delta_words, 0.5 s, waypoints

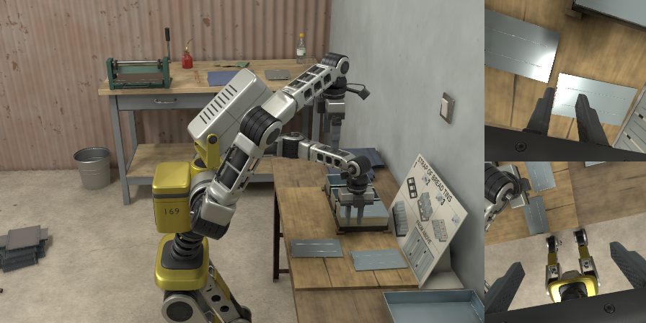R 244 576 1324, 0 100 0, 4 0 -100, 110. L 365 949 1457, 0 100 1, 100 0 6, 28. Base. Camera 1095, -1 44 90, 100 2 0

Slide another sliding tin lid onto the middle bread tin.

R up 1 near 1 tipaway 0 L right 5 down 45 near 60 cw 2 B499500500
